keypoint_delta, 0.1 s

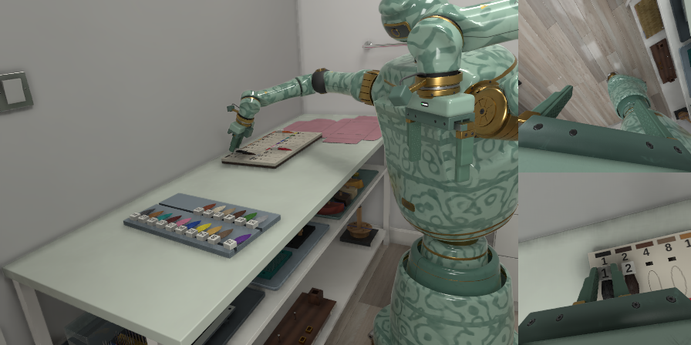R -141 426 1535, -41 88 25, 51 0 86, 22. L 282 240 645, 4 100 1, -26 0 97, 110. Base. Camera 490, -3 33 94, 100 10 0

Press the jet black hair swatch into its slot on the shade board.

R499509499511499519488499481 L500500500 B500500500
